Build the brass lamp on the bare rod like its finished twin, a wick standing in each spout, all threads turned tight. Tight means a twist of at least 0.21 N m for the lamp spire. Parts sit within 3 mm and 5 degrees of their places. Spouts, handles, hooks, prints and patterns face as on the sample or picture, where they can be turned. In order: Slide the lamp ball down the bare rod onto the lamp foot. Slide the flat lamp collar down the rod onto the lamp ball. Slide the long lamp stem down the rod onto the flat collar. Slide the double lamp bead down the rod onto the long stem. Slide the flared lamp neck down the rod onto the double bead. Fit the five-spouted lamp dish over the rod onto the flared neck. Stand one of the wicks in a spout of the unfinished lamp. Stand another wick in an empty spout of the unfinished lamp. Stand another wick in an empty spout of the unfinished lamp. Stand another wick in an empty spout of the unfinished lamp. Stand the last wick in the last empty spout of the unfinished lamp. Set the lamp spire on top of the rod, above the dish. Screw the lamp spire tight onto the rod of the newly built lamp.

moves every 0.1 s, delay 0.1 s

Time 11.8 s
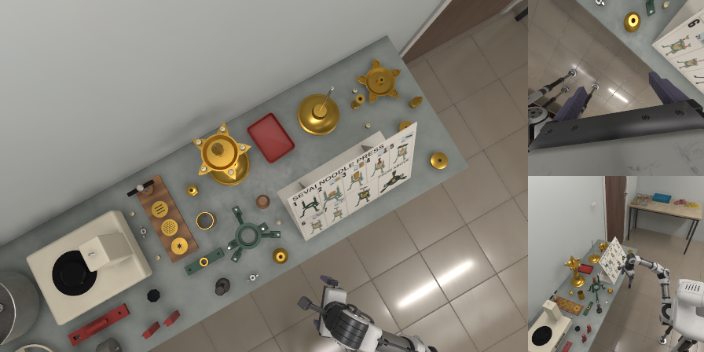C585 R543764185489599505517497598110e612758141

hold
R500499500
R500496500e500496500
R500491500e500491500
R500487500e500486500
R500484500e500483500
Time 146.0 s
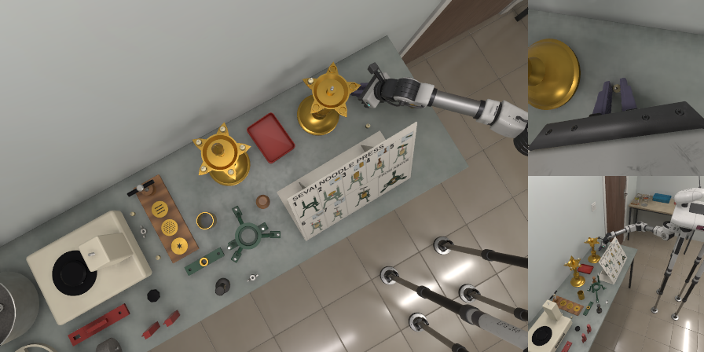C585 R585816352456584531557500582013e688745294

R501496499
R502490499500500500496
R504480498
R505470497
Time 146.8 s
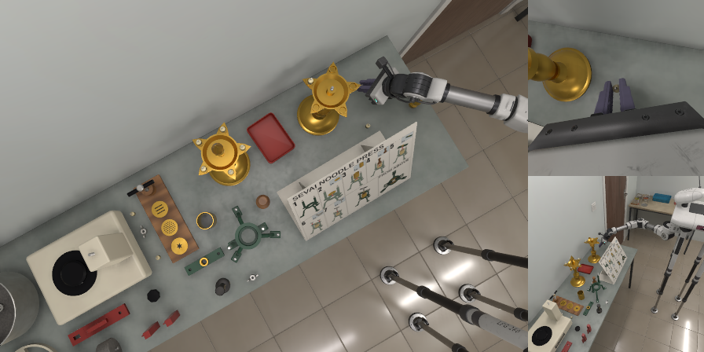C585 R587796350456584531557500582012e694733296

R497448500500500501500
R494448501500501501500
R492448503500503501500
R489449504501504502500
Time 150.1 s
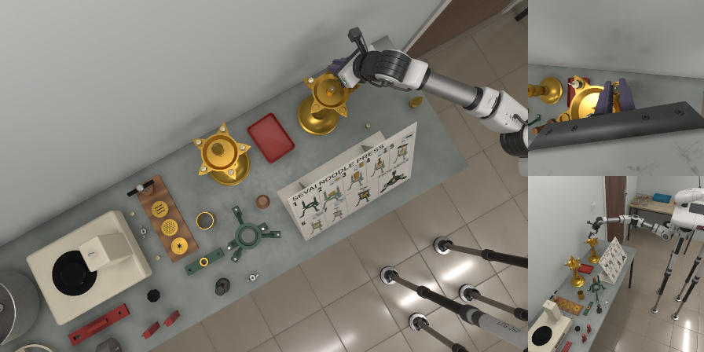C585 R555751348461584537569500573012e658712288

R500500500
R500499500500500500515
hold
R500500500
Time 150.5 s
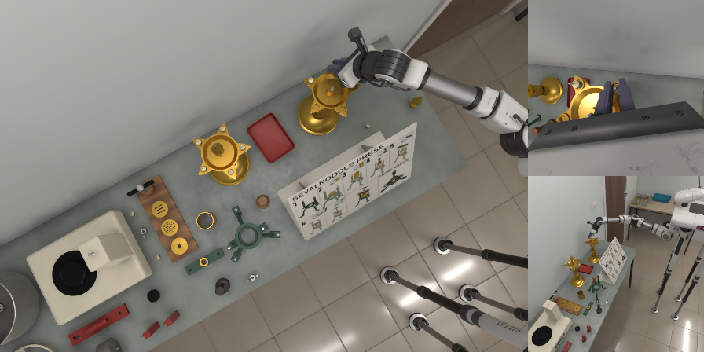C585 R555751348461584537569500573012e658712288

hold
hold
hold
R501492499
R503484497
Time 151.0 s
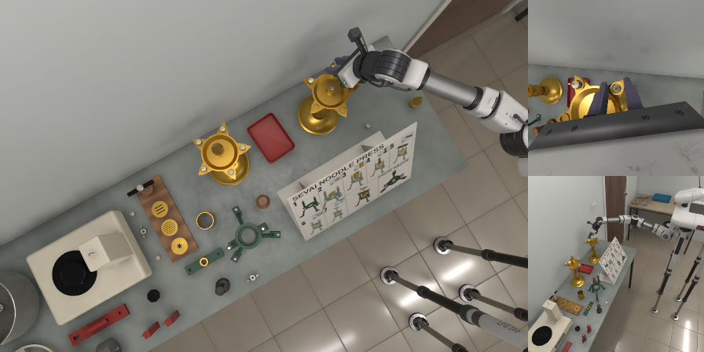C585 R555750348461584537569500573027e658712287

R507474494500498500500
R511468492499495500500
R516459490499491499500
R521455487499487498500
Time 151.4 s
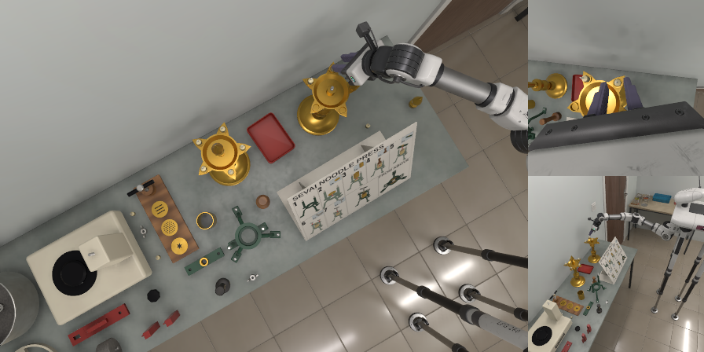C585 R558740346459584535565500576027e662708288

R525457486499484498500
R527467487499482499500
R528487489500481499500
R528507491500480500500
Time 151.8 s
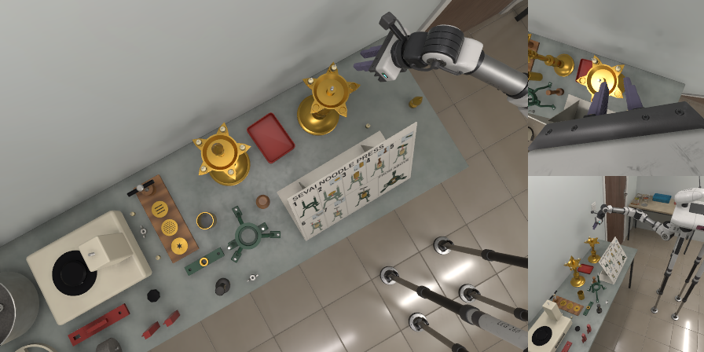C585 R570725339454586522543500590027e675701291

R527526494500480500500
R527537496500480501500
R526543497500480501500
R526544497500480501500
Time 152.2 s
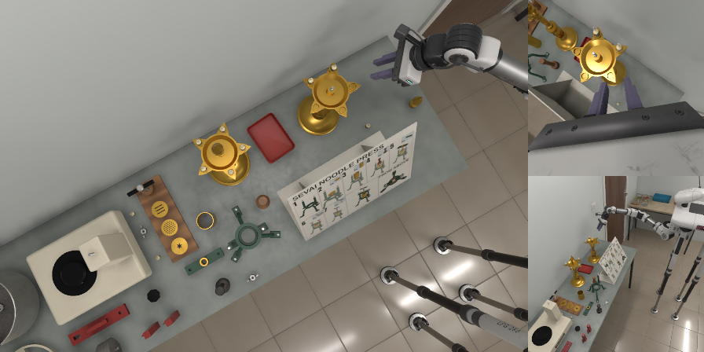C585 R581738337449586508515500599027e689712295

R526545496501481500500
R526547495501481500500
R523550492500482500500
R520553490500483500500
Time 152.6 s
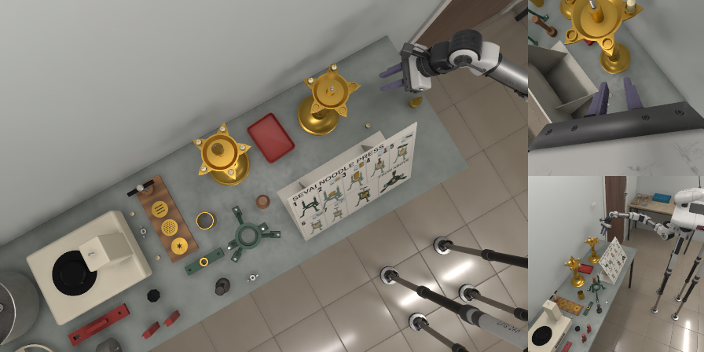C585 R591758334449586494488500599027e699726296

R515554488500485500500
R511555486500487499500
R507555483501489499500
R505554483501491499500
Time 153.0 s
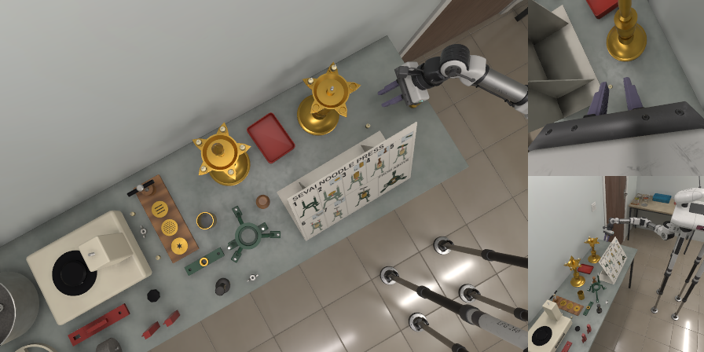C585 R596781328452586484468500595027e704739295

R504550484500492499500
R503545486500493499500
R502535489500495499500
R502523492501496499500
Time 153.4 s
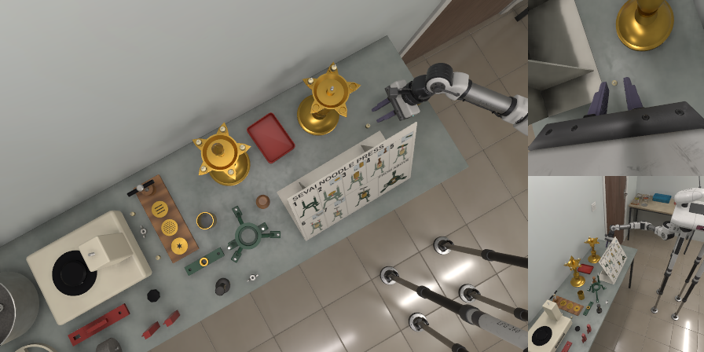C585 R598799322454586479459501591027e704749293

R502513495
R501508497500499500500
hold
hold
